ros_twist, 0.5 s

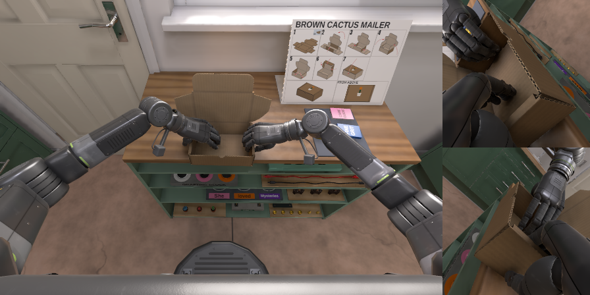R 457 -105 812, 14 32 -94, 1 94 33, 4, tips 15 38 123, 18 57 124, 4 58 124, -12 61 121, -29 64 109. L 480 73 807, 25 1 -97, 7 100 3, 96, tips 15 8 124, 20 -102 125, 4 -103 125, -12 -103 122, -28 -101 104. Base. Head 0 55. Camera 74 -1 1399, 55 0 -83, 0 -100 0

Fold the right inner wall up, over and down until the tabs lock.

right_twist: {linear: {x: 0.001, y: 0.001, z: -0.001}, angular: {x: 0.00, y: 0.00, z: 0.00}}
right_gripper: {position: 0.000}
right_thumb: {thumb_x: -0.008, thumb_y: -0.048, thumb_z: 0.028}
right_index: {index_x: 0.002, index_y: 0.023, index_z: 0.012}
right_middle: {middle_x: -0.001, middle_y: 0.011, middle_z: 0.007}
right_ring: {ring_x: 0.000, ring_y: 0.002, ring_z: 0.000}
right_little: {little_x: 0.000, little_y: -0.003, little_z: -0.001}
left_twist: {linear: {x: -0.010, y: 0.001, z: 0.166}, angular: {x: -0.01, y: 0.01, z: 0.08}}
left_gripper: {position: 0.094}
left_thumb: {thumb_x: 0.000, thumb_y: 0.000, thumb_z: 0.000}
left_index: {index_x: -0.001, index_y: -0.007, index_z: -0.003}
left_middle: {middle_x: 0.000, middle_y: 0.000, middle_z: 0.000}
left_ring: {ring_x: 0.000, ring_y: 0.000, ring_z: 0.000}
left_little: {little_x: 0.000, little_y: 0.000, little_z: 0.000}
cmd_vel: {linear: {x: 0.000, y: 0.000}, angular: {z: 0.000}}
head: {pan: 0.00, tilt: 0.00}
